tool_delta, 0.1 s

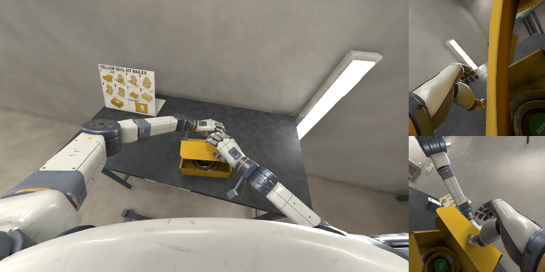R 31 482 294, -47 68 57, -43 -74 52, 51, tips 15 14 124, 21 81 125, 4 79 125, -12 81 122, -27 82 110. L 68 609 446, 54 84 3, -84 54 -3, 58, tips 14 -11 125, 21 -84 126, 4 -84 126, -13 -85 121, -27 -87 109. Base. Head 0 54. Camera 727, 0 81 59, 100 0 0

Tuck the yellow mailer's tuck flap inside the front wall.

R494489517504500500497t500501500i500497500m500499500r500497500l500498499 L502504504500500499513t505513499i500500500m500500500r500500500l500501500 B500500500 E501500
